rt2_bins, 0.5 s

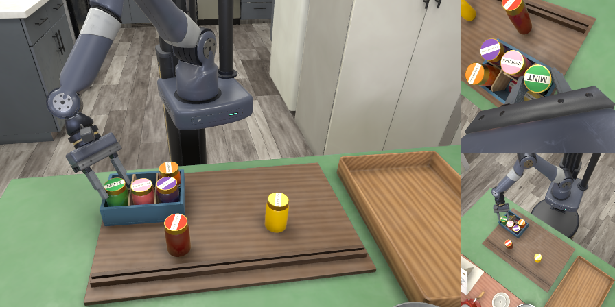R 444 -333 105, 50 28 -82, 49 -87 0, 53. Base. Camera 1136 -314 662, -75 31 -58, 38 93 0

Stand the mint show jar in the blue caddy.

0 128 128 123 128 128 128 152 128 128 128
